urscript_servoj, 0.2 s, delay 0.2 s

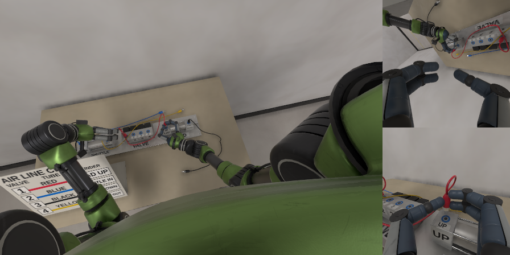R joints -19 -5 56 128 -49 -58, 509 -11 959, 96 28 3, 27 -96 12, 6, tips 0 -11 128, 12 12 131, -12 12 130. L joints 15 -6 131 17 -100 -125, 429 179 1179, 7 -72 -70, 63 57 -53, 25, tips 0 22 130, 12 -21 130, -12 -21 130. Torso joints 841. Base. Head -19 67. Camera 88 -18 1822, 37 -13 -92, -32 -95 0
servoj([-0.3323, -0.0909, 0.9816, 2.2290, -0.8558, -1.0152]) # right
rq_move(243) # right
set_thumb([0.000, -0.011, 0.128]) # right
set_index([0.012, 0.012, 0.131]) # right
set_middle([-0.012, 0.012, 0.130]) # right
servoj([0.2607, -0.1099, 2.2946, 0.3006, -1.7529, -2.1766]) # left
rq_move(204) # left
set_thumb([0.000, 0.022, 0.130]) # left
set_index([0.012, -0.021, 0.130]) # left
set_middle([-0.012, -0.021, 0.130]) # left
set_torso([0.841])
set_base([0.000, 0.000, 0.0000])
set_head([-0.3288, 1.1622])

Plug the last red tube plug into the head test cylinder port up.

servoj([-0.3421, -0.0824, 0.9576, 2.2684, -0.8554, -1.0431]) # right
rq_move(255) # right
set_thumb([0.000, -0.008, 0.126]) # right
set_index([0.012, 0.007, 0.128]) # right
set_middle([-0.012, 0.008, 0.129]) # right
servoj([0.2639, -0.1082, 2.2960, 0.3065, -1.7590, -2.1699]) # left
set_index([0.012, -0.020, 0.130]) # left
